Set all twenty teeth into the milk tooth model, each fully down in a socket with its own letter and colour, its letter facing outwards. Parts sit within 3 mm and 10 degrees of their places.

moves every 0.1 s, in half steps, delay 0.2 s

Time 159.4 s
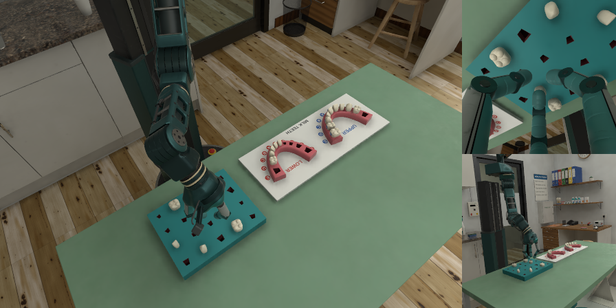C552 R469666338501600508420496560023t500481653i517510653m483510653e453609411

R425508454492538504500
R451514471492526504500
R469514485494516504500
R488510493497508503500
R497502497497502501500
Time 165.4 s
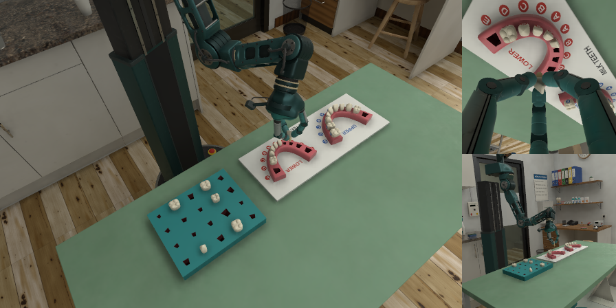C552 R525661400513599499555493583010t500487652i512507652m488507652e474621447

R501520520498472510500
R504510508499486504500
hold
hold
hold
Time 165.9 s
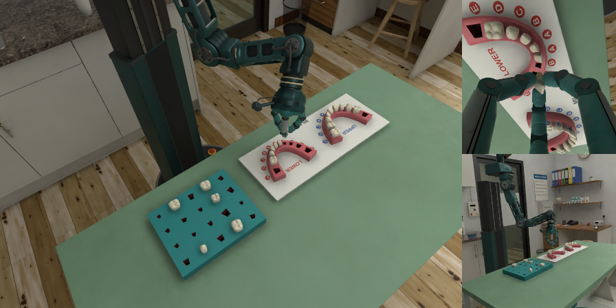C552 R525666406500600500528500596010t500487652i512507652m488507652e472623452

R500512500500502500500
R499526497500504500500
R498532499
R500530500
R500530500
R500528500
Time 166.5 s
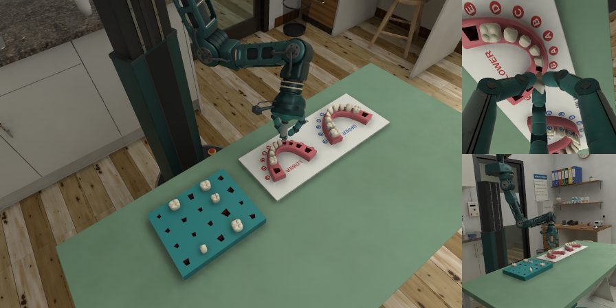C552 R525670406500600500530500595010t500487652i512507652m488507652e472623452

R500524500
R500520500
R500514500
R500510500
R500506500
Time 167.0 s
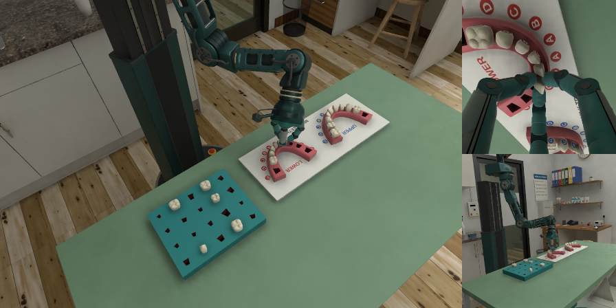C552 R525677406500600500530500595010t500487652i512507652m488507652e471623452

hold
hold
Rt500503499i496497498m504498498
Rt500499500i499500500m501500500
Ri501500500m499500500
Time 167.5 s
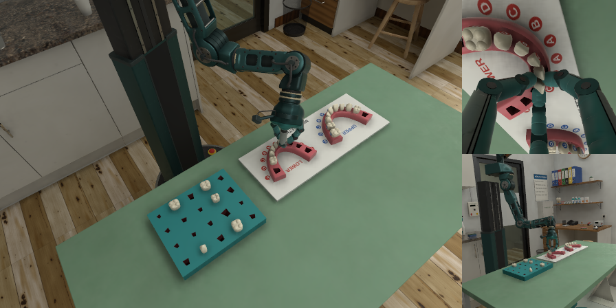C552 R525678406500600500530500595010t500488652i512507652m488507652e471623453

Rt500498500i502501500m499501500
Rt500498500i502501500m498501500
Rt500497500i503502500m497502500
Rt500496500i504502500m496502500
Rt500496500m496502500
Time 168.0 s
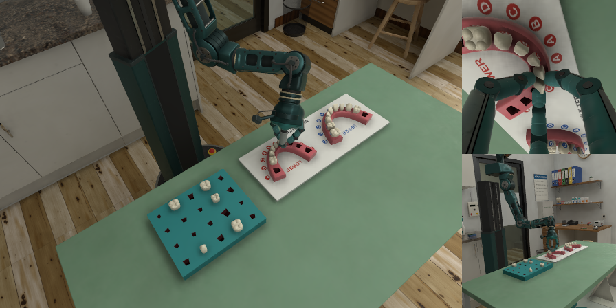C552 R525678406500600500530500595014t500486652i513508652m487508652e471623453

Rt500496500i503502500
Rt500497501i503502501m497502501
R500496500t500494501i505503501m495503501
R500488500t500497500i505503501m494503501
R500478500t500499500i502501500m498501500
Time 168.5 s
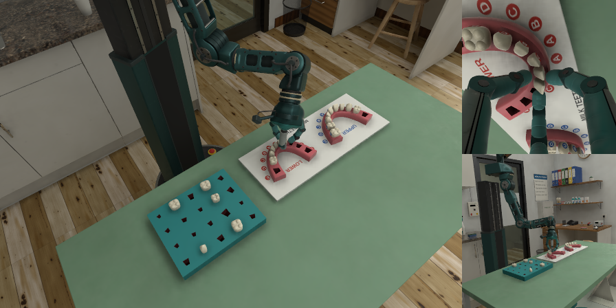C552 R525678406500600500530500595022t500481652i517510652m483510652e471623453

R500468500i499499500m501499500
R498464493
R497464480500502500500
R489468460501502503500t500501500i499499500m502499500
R482470434505498504500t500505499i494497498m506497498
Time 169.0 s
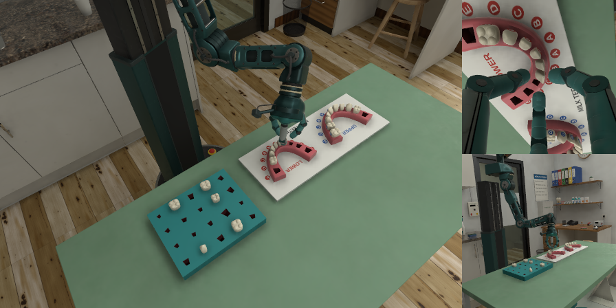C552 R525671405500600500530500595028t500478652i519511652m480511652e472623452

R469478414506494506500t500501499i498499499m502499499
R455488401508490507500t500499500i501500500m499500500
R444496397508490507500t500498501i502501501
R438500395509488505500
R436500396508488503500
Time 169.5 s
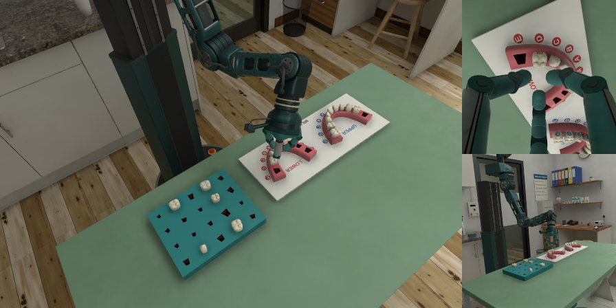C552 R517666385495600506526496596023t500480652i517510652m483510652e475620443

R434500395504486501500
R432500394500486500500
R428498395499486497500
R424498398497486497500
R420500398495486496500
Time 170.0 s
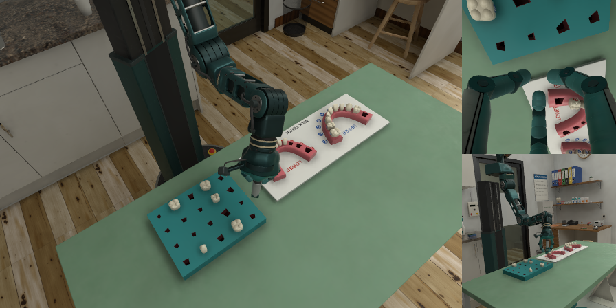C552 R499666357492599510515491599025t500479653i518510652m482510652e473615427

R415500401493486495500
R409500405491488497500
R415502418489490496500
R428506435489492496500
R446510455491494497500
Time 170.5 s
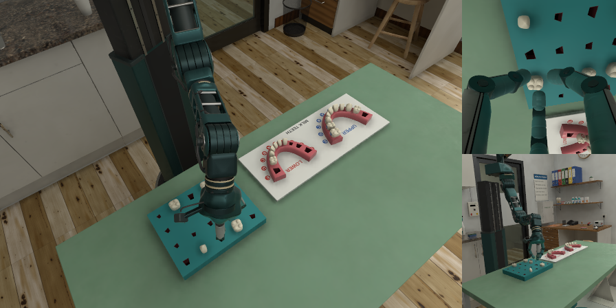C552 R479666333494600507503494600025t500479653i518510652m482510652e465607411

R465514472492496499500
R483512488
hold
R500500500498500499500
R500500500
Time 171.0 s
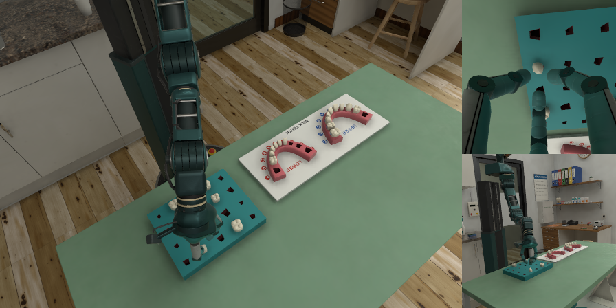C552 R466669322496600500498500600025t500479653i518510652m482510652e458602405

hold
R500508500501502498500
R500520500502506494500
R500532500502506494500
R501538498
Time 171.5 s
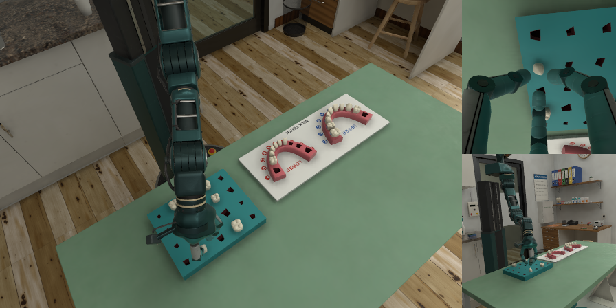C552 R466670322498600499499501600025t500479653i518510652m482510652e458603405

R501538498
R500534500
R500524500
R499516502
R500508500t500505500i496498500m503498500
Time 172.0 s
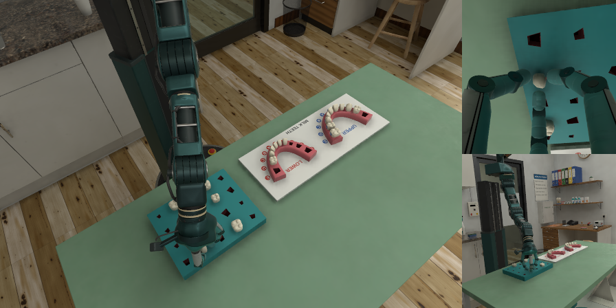C552 R466679322499600500501500600025t500479653i518510652m482510652e458599401

hold
Rt500505500i496498500m504498500
Rt500505500i496498500m504498500
Rt500505500i496498500m504498500
Rt500501499i498499499m501499499
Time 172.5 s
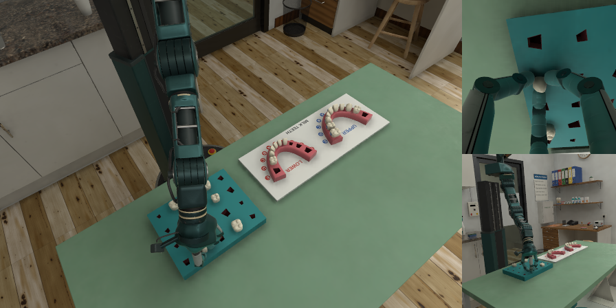C552 R466680321500600500501500600016t500485653i514508652m485509652e458597399

Rt500504497i494497496m505497496
Rt500506496i491495495m508495495
R501500503
R501492503i492496496m507496497
R500480500501500498500
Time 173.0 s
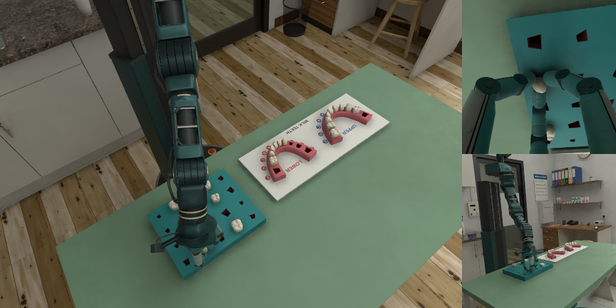C552 R466680321499600500501500600013t500486652i513508652m486508651e458597400

R500466500
R506458502502502501500
R515456505506502502500
R533456514509504503500
R553458530513508505500
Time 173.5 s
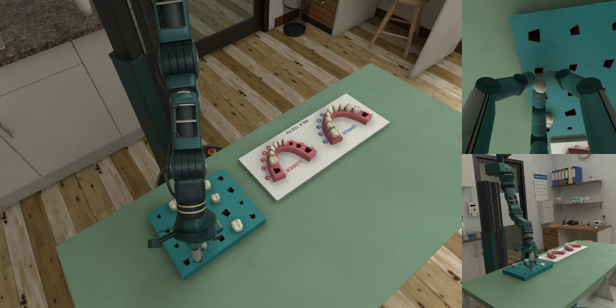C552 R466674322500600501502500600013t500486652i513508652m487508652e458601403

R571464549515514505500
R582470566515518505500
R585480582514522507500
R584488592512524509500
R578496596508526507500
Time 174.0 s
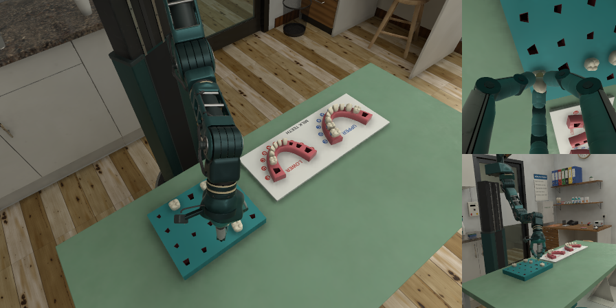C552 R483664334496599512513488598013t500486652i513508652m487508652e466603406

R574500595506526506500
R571502596502526505500
R571502596499524504500
R570502596497524503500
R568500595495524502500
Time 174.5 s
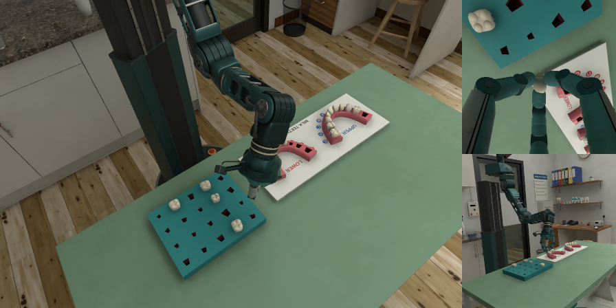C552 R501663357495598517534486593013t500486652i513508652m487508652e476609419

R563500595493524502500
R561500597491522501500
R556500597489520500500
R552502598488520498500
R543504588489518496500
